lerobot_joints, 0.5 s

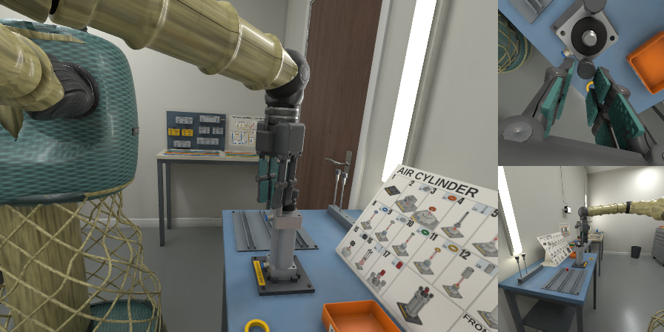R joints 129 75 51 119 97 84 8, 598 -436 217, 0 0 -100, 54 -84 0, 26. Torso joints 712. Base. Camera 471 -862 376, 16 96 -22, 99 -15 6
{"j1.pos": 128.6, "j2.pos": 75.2, "j3.pos": 50.9, "j4.pos": 119.2, "j5.pos": 97.2, "j6.pos": 84.3, "j7.pos": 7.5, "grip.pos": 23, "t1.pos": 712.4, "forward.pos": 0.0, "left.pos": 0.0, "turn_left.pos": 0.0}

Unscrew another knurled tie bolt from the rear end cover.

{"j1.pos": 128.6, "j2.pos": 73.8, "j3.pos": 50.8, "j4.pos": 120.1, "j5.pos": 97.8, "j6.pos": 83.7, "j7.pos": 65.2, "grip.pos": 23, "t1.pos": 711.2, "forward.pos": 0.0, "left.pos": 0.0, "turn_left.pos": 0.0}
